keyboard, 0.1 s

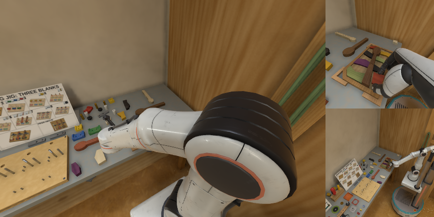R -147 607 456, -24 91 35, 81 -1 58, 22, tips 22 37 177, 21 96 178, 9 64 89, -14 61 80, -32 60 72. Base. Camera 672, 0 66 75, 100 0 0

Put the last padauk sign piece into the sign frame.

> f8 x15
